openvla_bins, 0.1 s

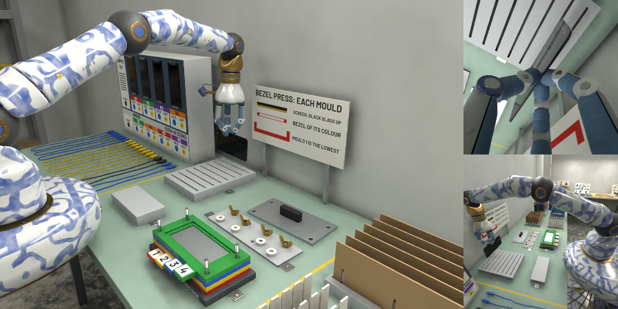R -10 -71 1087, -3 95 32, 78 -17 60, 0, tips 0 -9 146, 5 4 146, -6 4 146. Base. Camera 473, -2 -94 -35

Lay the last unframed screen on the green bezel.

126 135 111 124 126 132 13 128 128 128 128 128 128 128 128 128 128 128 128
